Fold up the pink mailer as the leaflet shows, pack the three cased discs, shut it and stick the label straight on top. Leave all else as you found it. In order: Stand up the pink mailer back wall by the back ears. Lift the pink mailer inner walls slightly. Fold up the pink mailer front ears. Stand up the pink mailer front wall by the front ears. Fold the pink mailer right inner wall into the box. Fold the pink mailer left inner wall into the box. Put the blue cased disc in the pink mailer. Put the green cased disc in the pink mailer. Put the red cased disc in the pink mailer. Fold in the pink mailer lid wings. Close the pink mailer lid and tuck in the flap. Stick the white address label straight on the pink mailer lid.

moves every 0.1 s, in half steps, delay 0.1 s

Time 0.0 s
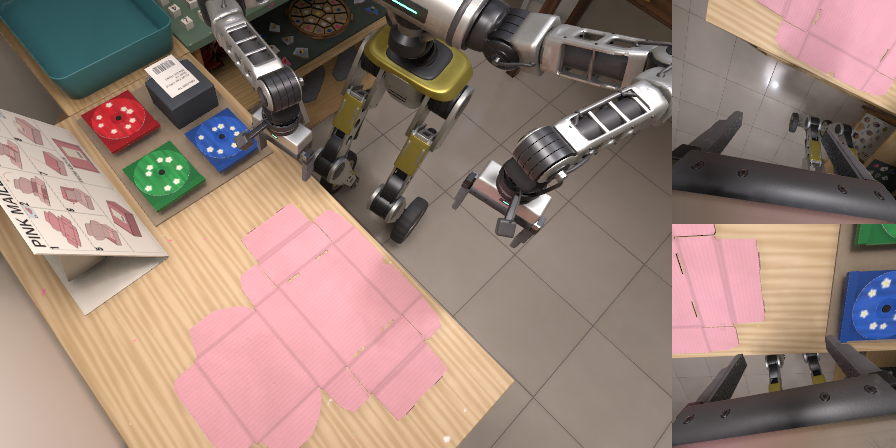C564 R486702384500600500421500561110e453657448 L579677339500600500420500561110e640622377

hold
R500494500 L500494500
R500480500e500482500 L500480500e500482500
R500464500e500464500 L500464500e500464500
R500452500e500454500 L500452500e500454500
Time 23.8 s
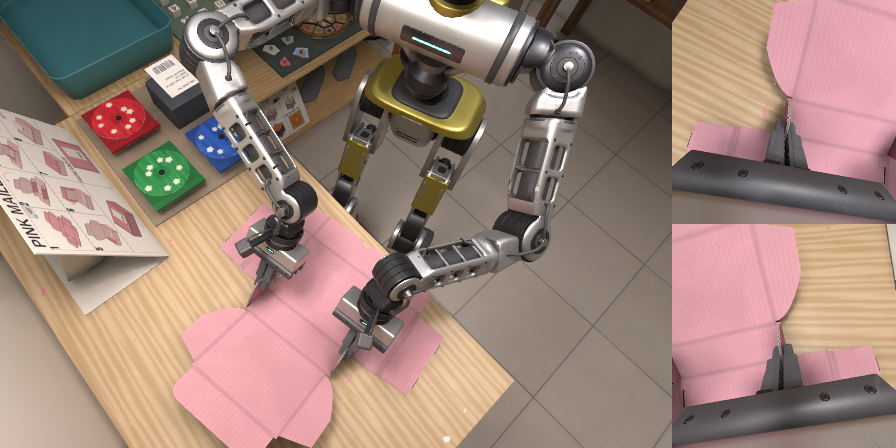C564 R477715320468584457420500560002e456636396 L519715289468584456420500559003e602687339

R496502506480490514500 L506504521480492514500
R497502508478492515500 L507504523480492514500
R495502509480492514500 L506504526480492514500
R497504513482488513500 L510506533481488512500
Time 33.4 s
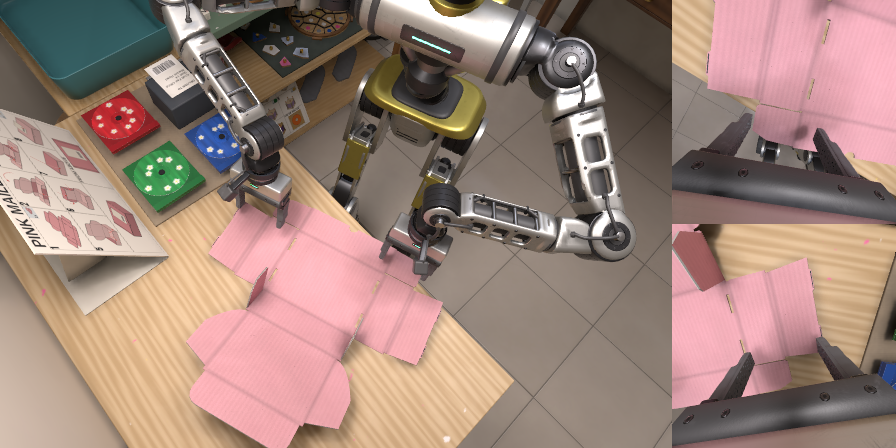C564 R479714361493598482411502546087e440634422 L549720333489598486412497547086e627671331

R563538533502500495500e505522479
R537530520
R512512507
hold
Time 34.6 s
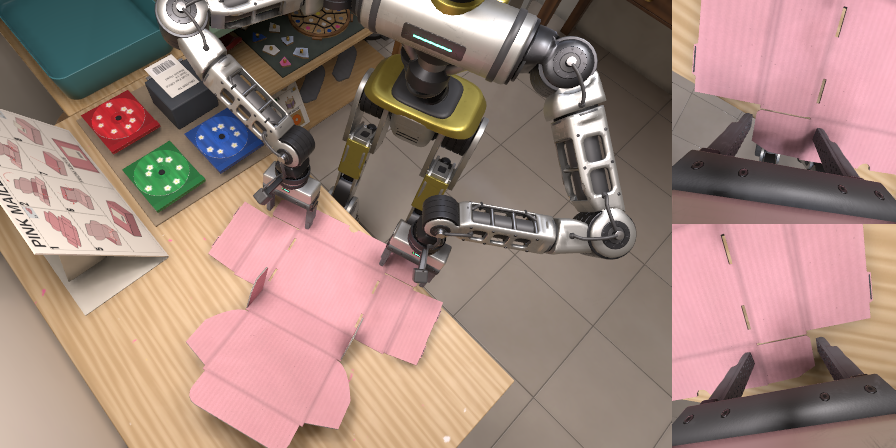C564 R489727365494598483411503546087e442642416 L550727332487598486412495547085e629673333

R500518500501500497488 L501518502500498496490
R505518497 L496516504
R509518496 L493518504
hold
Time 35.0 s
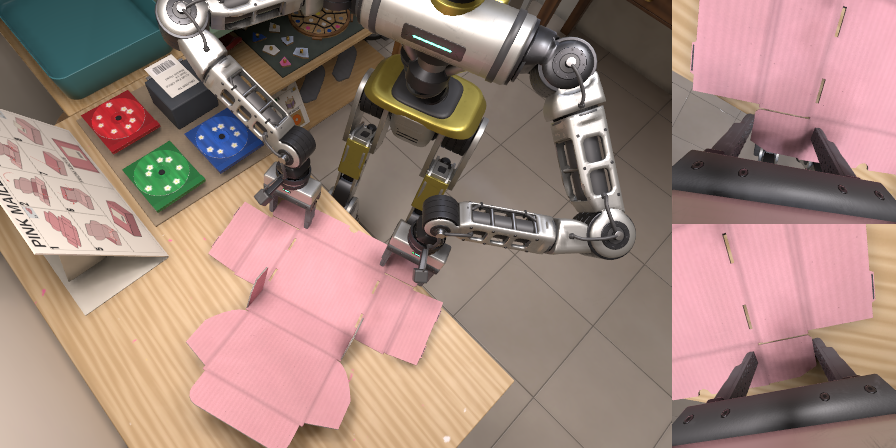C564 R489727364494598483411503546077e442642416 L550727333488598486411495546080e629674333

hold
R507514496504500504500 L491518504501500497505
R507510496509500513496
R507506496513500522500e533492441
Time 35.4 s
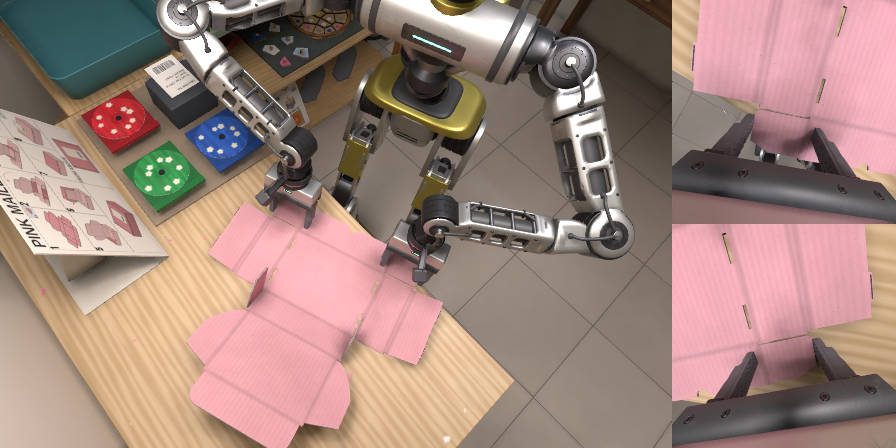C564 R489727364490598485411498546077e444642413 L550727333488598486411496546080e628674333

R509502496517500530500e544490427
R511502495519500533500e558490420
R513502494519500533504e564496421
R513502494519500533500e564506430
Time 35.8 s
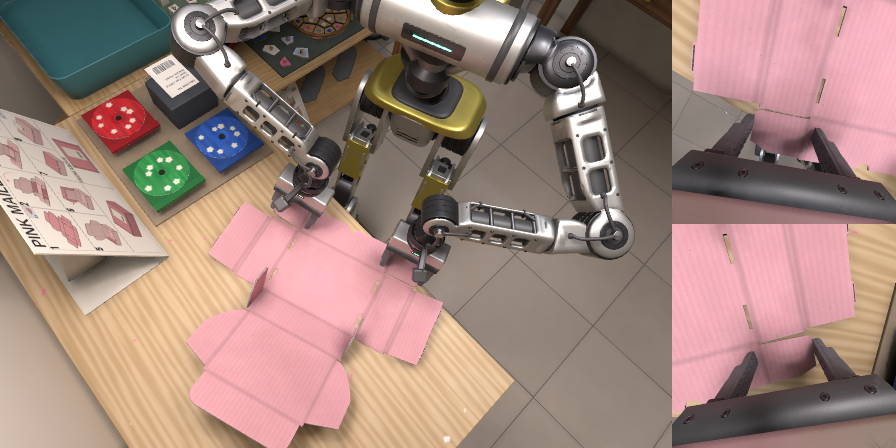C564 R490723364464593499416468544076e454638399 L550727333488598486411496546080e628673333

R514502493519500533490e566512436
R516504492519500533500e572512438 Le489506496
R520508490517498530500
R518510491510498515500
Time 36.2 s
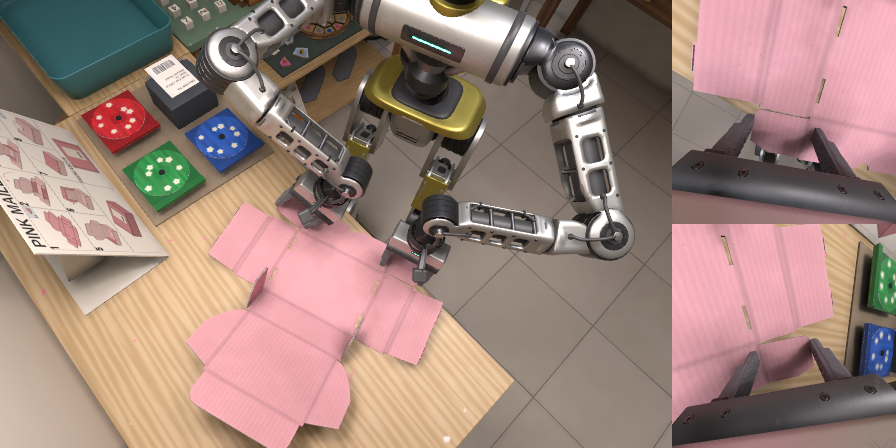C564 R491721363442581510427443539070e468639386 L550727333488598486411496546080e628673333

R513516494500498500500
R508524498490498480510
R504528500482500464509
R504530498480500456500
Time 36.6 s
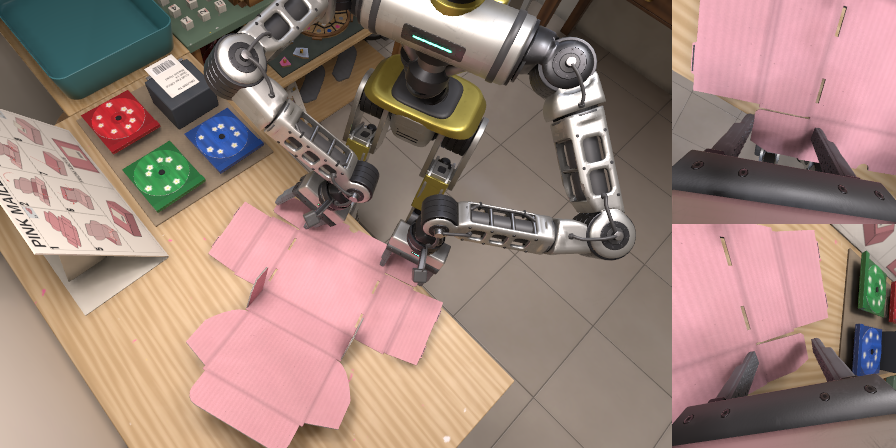C564 R490722364447585507424450541075e464639389 L550727333488598486411496546080e628673333

R502530499481498458507 L491518504501500497500
R502526499483498466500 L491514504497500490500
R504524500487500473509 L491512504494500483500
R505524497491500478500 L491508504488500475500
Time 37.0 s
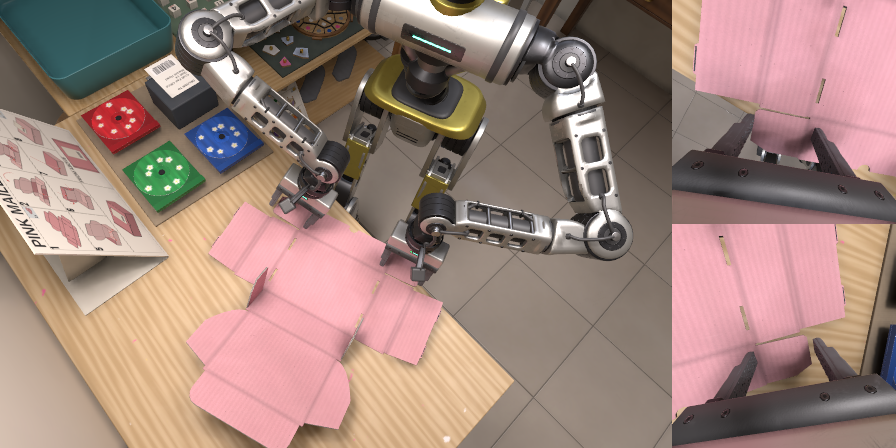C564 R488724365468595496415473545081e452639401 L550726333494598483411502546080e625673332

R505522497491498478500 L489504505484500468490
R505522497491498478500e478508531 L487504506482500464500e411500488
R505520497490500480504 L487506509485502465493e409482487
R506518499490500480500 L485504510485502465500e407470488
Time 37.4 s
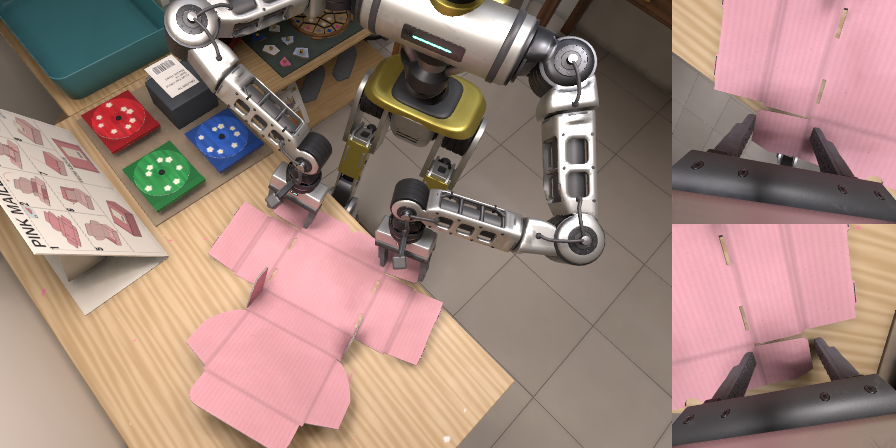C564 R488726365482598489412489546083e446639409 L550724333517594471415529543076e609671329

R507516496490500480500 L483504511483502466493e403464493
R513506494489498474500 L481506512483502466500e402462500
R518496491487498469488 L481508512487502469500e408466508
R508488494483500466500 L488512508492502479500e442480509
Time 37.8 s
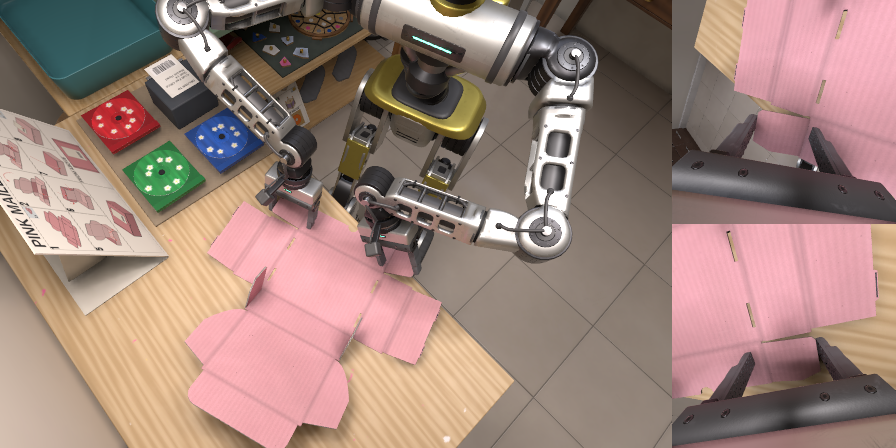C564 R490726364500598481412509546085e441641418 L548721334541582460426555538073e590662328

R507486496480500465473 L494518505500502496500e484496504
R516480492480498465500 L497524504511502517500e520484490
R525472488482498464482 L501530502519502533510e548470480
R527470487486498471500 L503532501521502539506e571480481
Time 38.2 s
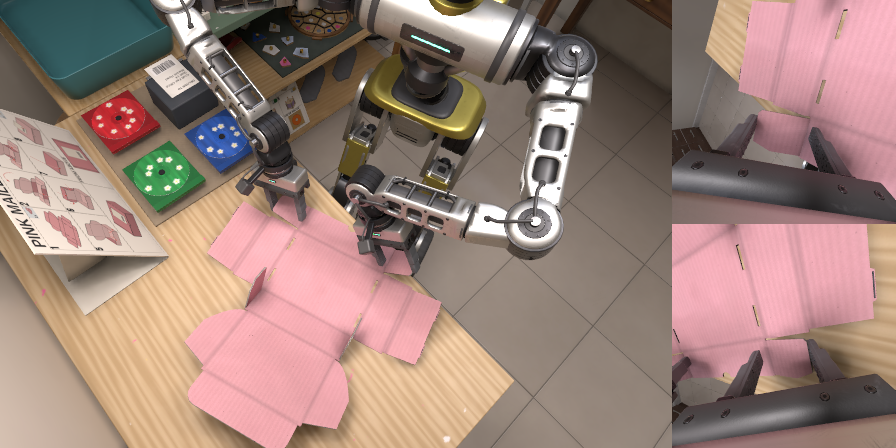C564 R490721364522592469417534543044e436642433 L548721334536585462423550539074e592656326

R522474487491500482488 L504532500521502539507
R519472488 L504528500517500530500
R519472488 L506524499512500521507
R526480485 L506524499511500517500
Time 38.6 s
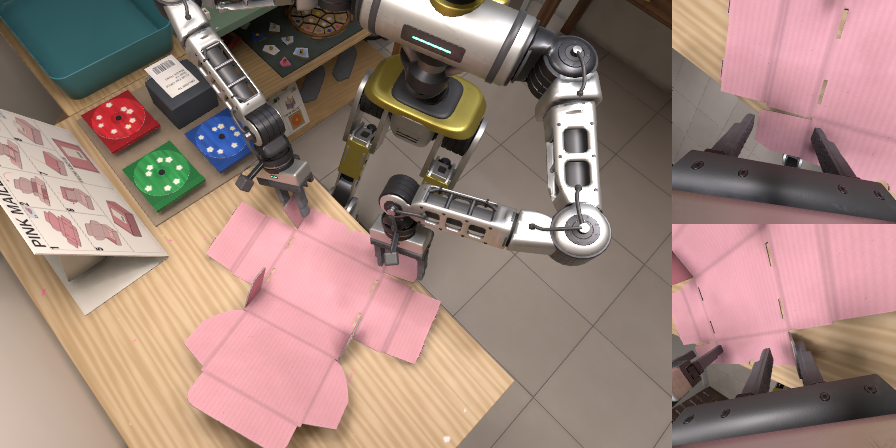C564 R495715362529589465420542542033e436641433 L549724333514595473414525544083e608656324

R531488482 L505524502511500517500
R535496480 L505522502510500515500
R535504480 L505520502509500513500
R535512480 L504518500509500513500
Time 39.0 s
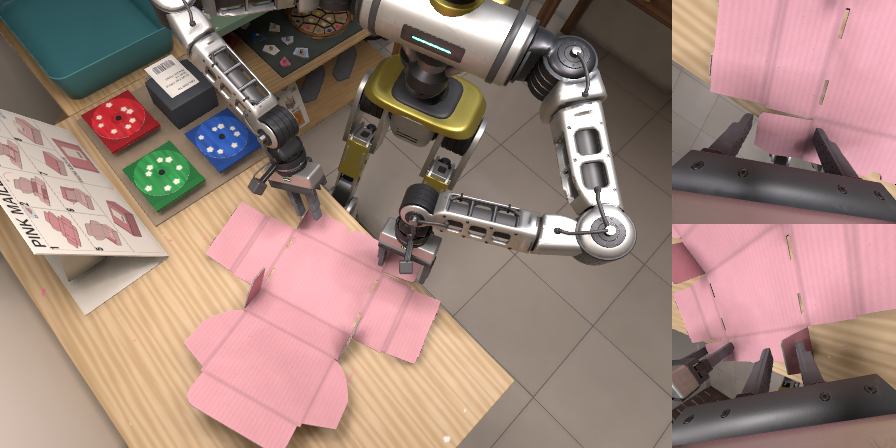C564 R502714358529589465420542542032e438642426 L550726333500598480412510546084e618657325

R533520481 L503516501509500513503
R530526483
R522530487e514512469 L503510501500500500500
R516528492
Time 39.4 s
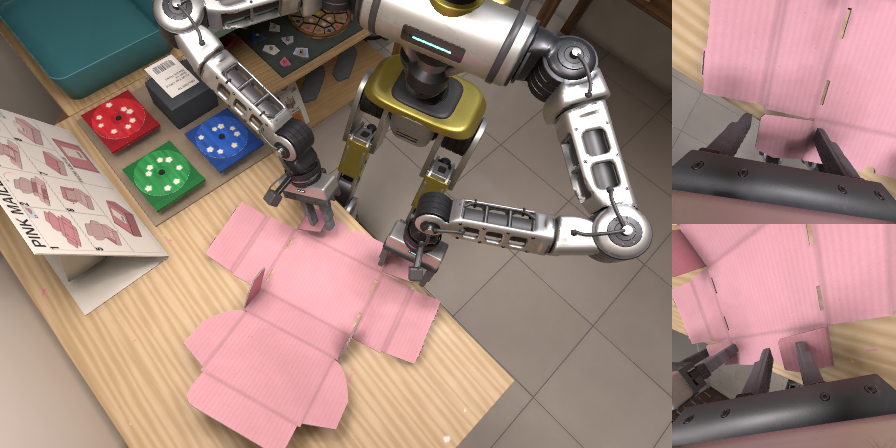C564 R508719354529589465420542542032e441645418 L550727332493598484411501546086e623657326

R511526495 L502508504500500500496
R507526496 L495502507508500512500
R504524498 L490494507514500524490
R502516499 L489488505518500531500
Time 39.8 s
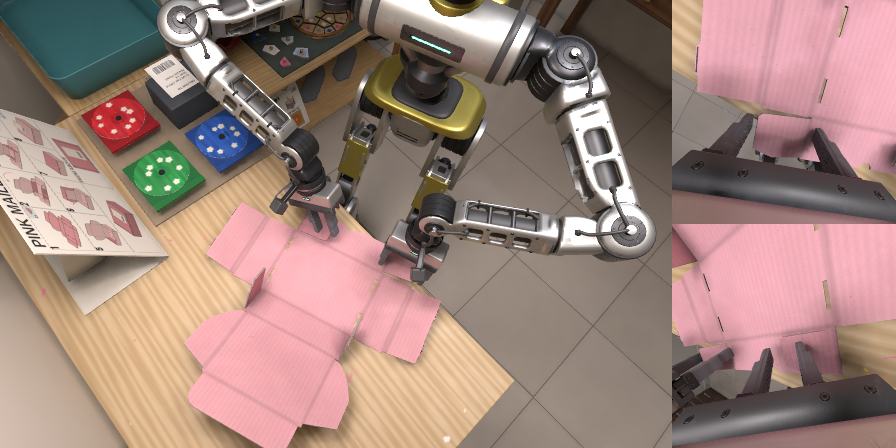C564 R510723354529589465420542542032e443647416 L549726333484598489412490546072e628658327

L495486503518500531486
L495480503519500533500
L488474508517500534484e550488520
R504514500 L487470509512500525500
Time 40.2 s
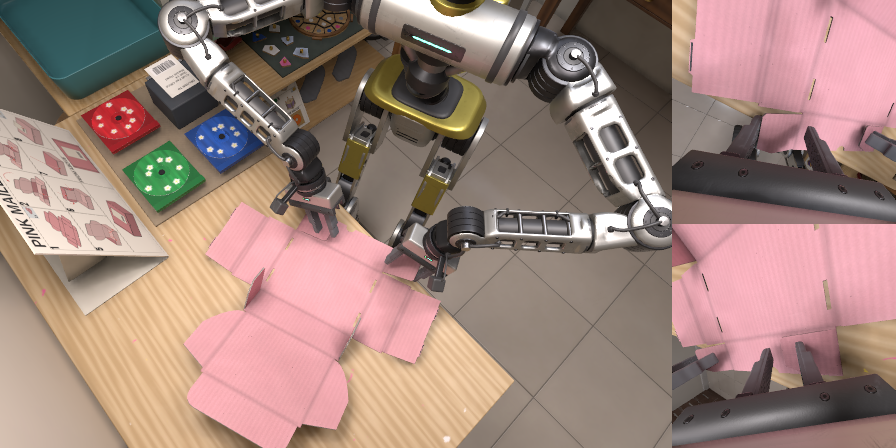C564 R510723354528589465419542542032e443647416 L548722334461592501417464543044e640656332

L483470506507500514488
L481470507
L478472509
L473480513
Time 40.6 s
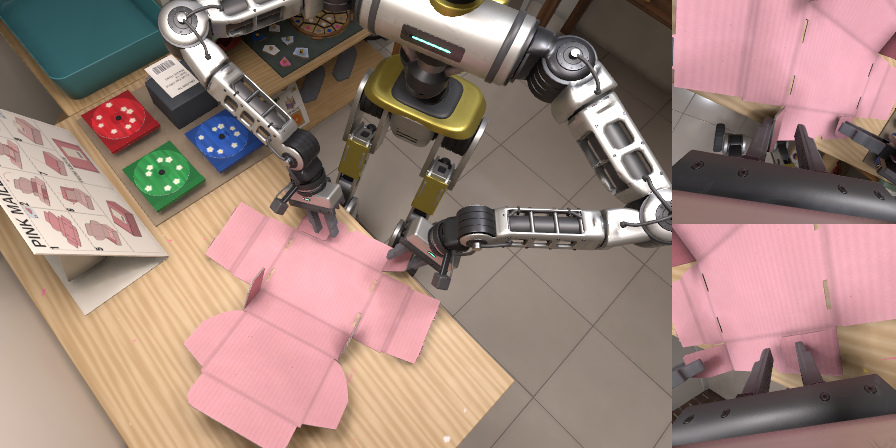C564 R510723354528589465419542542032e443647416 L544715336455589504419458541032e640655331

L470488515
L464498518
L462504519
L464514518
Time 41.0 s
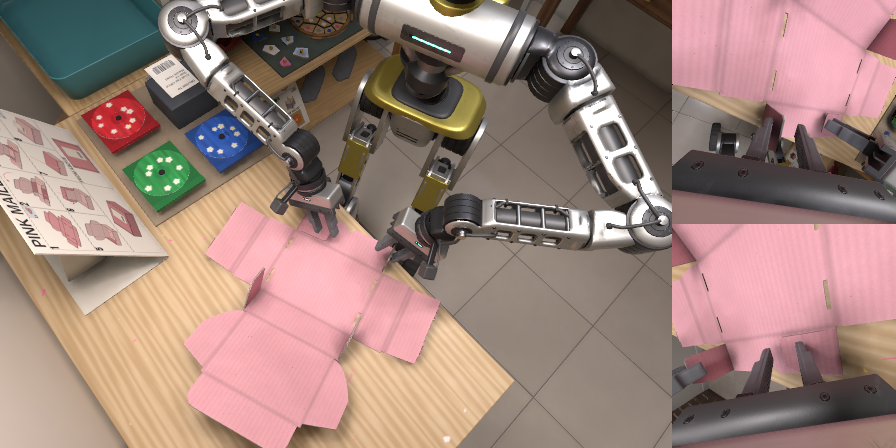C564 R510723354528589465419542542032e443647416 L536714340455589504419458542032e633656328

L466520517
L471526514
L477530512
L484530508
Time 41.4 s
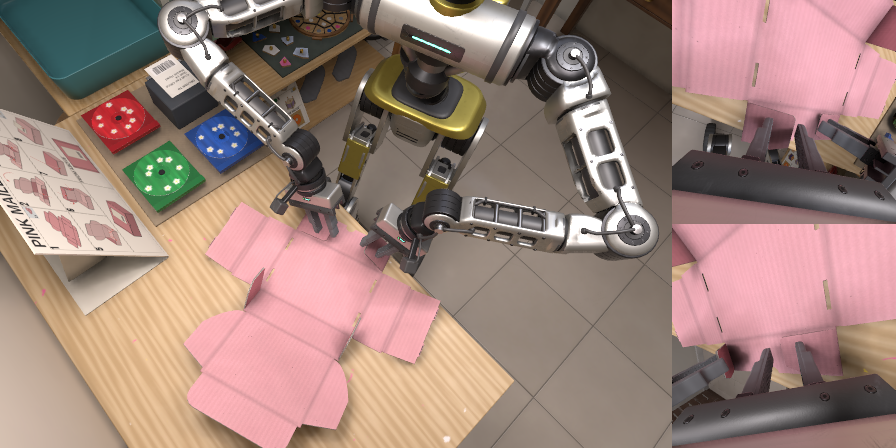C564 R510723354528589465419542542032e443647415 L531719343455589504419458542032e626660327

L489528505
L495526503
L496524502
L498516501
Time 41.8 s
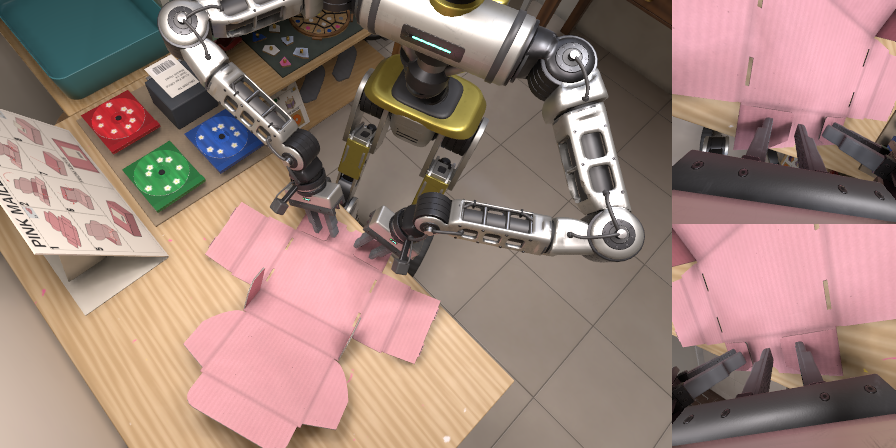C564 R510723354528589465419541542032e443647415 L529723344455589503419458542032e624663328

hold
hold
R496496502496502506500 L497494499490496498500
R489478505490506516497 L496478497479492497497e483490493
R480466510486510525500 L504466494471490496500e482482491
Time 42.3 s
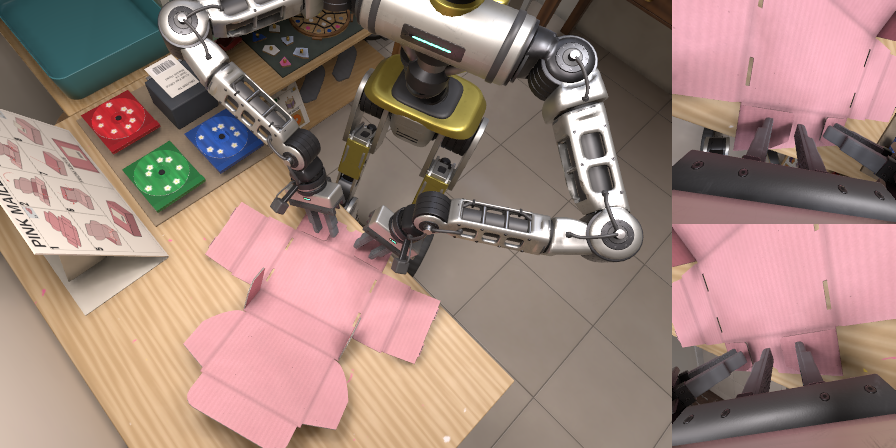C564 R509721354522590462418538542029e443647416 L529721344457590496418462542029e622663327

R477464512486510529495 L518464491466490495495
R472472512486508534500 L527472487465492493500
R470478515486508536495 L530478483464492491496
R469486518486506536500 L532486484463494489500
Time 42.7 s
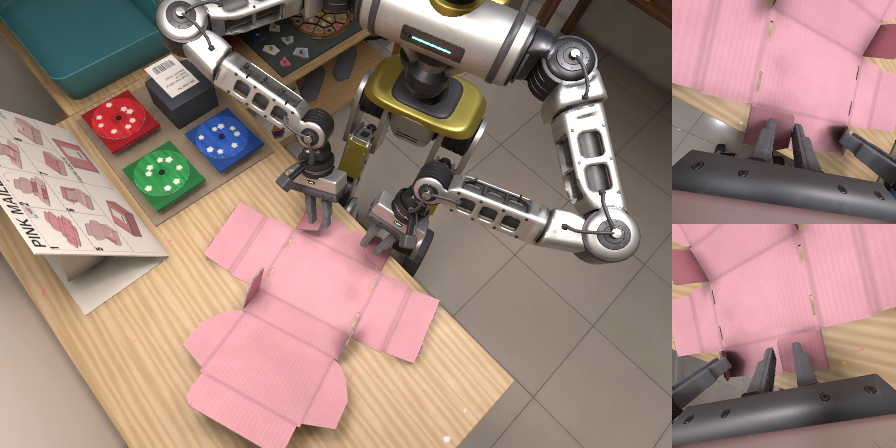C564 R504716357501588453414525544019e443644415 L533716341461588474414475544020e619660326

R470494520489504537495e514498475 L535494485463496489494
R471510528489504537500e515508472 L538510492462498487500
R478522533488502535500 L538522501465498488500
R487518524493500521500 L525518505479498493500
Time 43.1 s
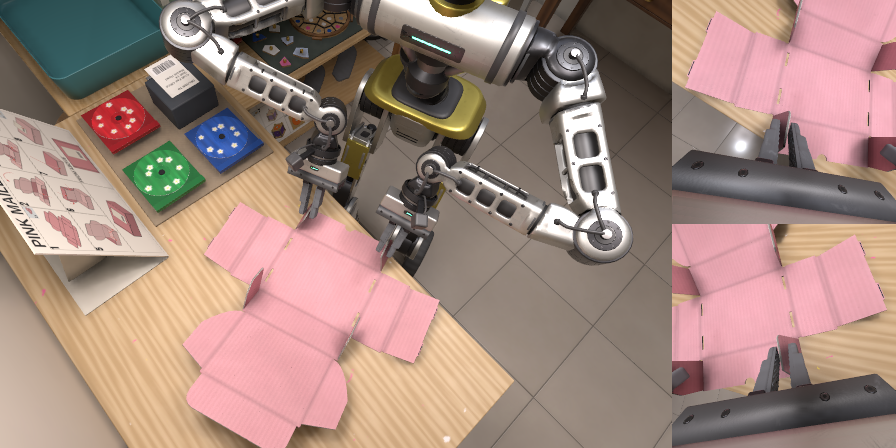C564 R497715362477580445411505545014e446646410 L541716339469581449411495546014e615662326

L510506502
R500502500
R502502499501502502495 L500500500500500500496
hold
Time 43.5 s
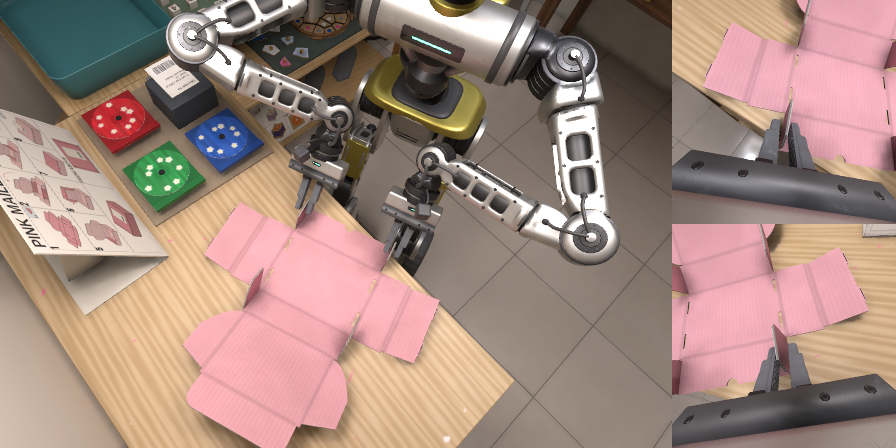C564 R496717364472577443411501545013e447648408 L543717340471578444411500545014e615663326

R500500500500500500497 L500502500500500500496
L500502500500500500497
R500502500502500499497
L500500500500500500497
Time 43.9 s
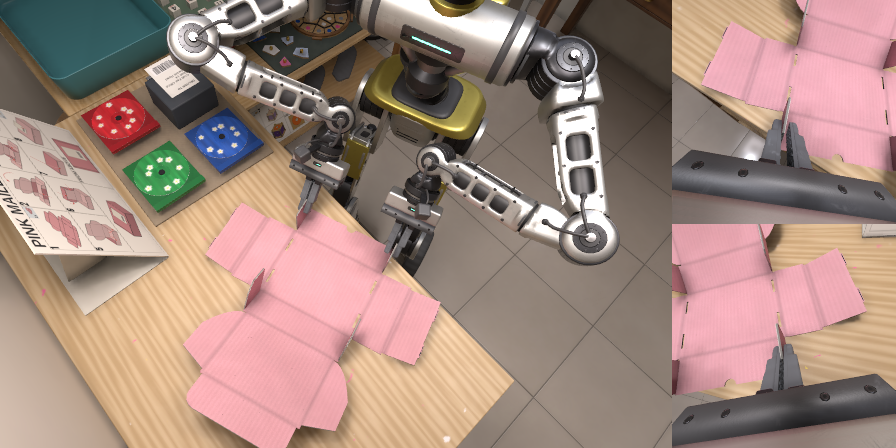C564 R497717363471578444411500546002e447648408 L543717340471578444411500545003e615663326

hold
R500502500500500500504
R498502501502500499500 L500500500504500498500
R496500496514500493500 L497498495514500493504
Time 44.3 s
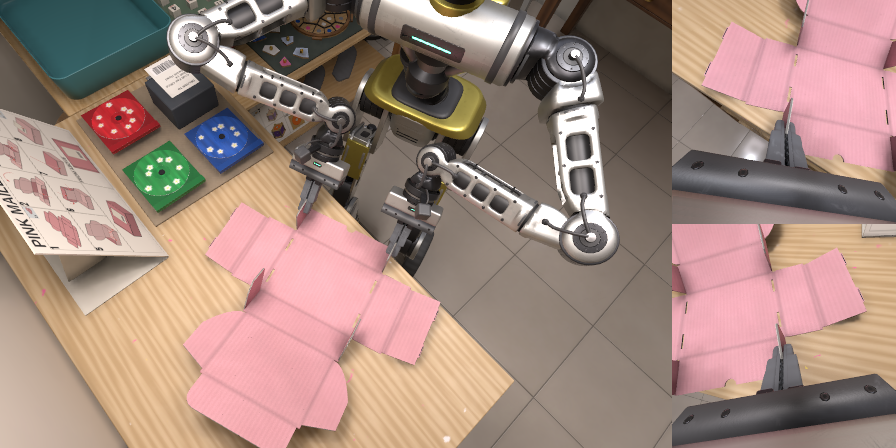C564 R497717363471578444411500546002e447648408 L543717340471578444411500545002e615663326

R494498492527500487500 L495496489527500487500
R493498490528500484500 L494498487529500486500e505470493
R495500489524500486500 L495498489525500488500
R496500491523500488500e499476503 L495500489522500487500e501490497
